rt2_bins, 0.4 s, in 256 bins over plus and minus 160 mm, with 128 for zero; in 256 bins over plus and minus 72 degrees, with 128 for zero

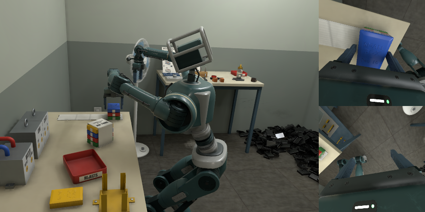R 468 -426 170, 1 1 -100, 1 -100 -1, 104. L 497 -93 66, -1 0 -100, -90 -44 1, 86. Base. Camera -155 1291 641, 24 -91 -34, -96 -28 6

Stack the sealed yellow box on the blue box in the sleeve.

0 128 128 128 128 128 128 14 127 133 150 128 128 130 27 128 128 128
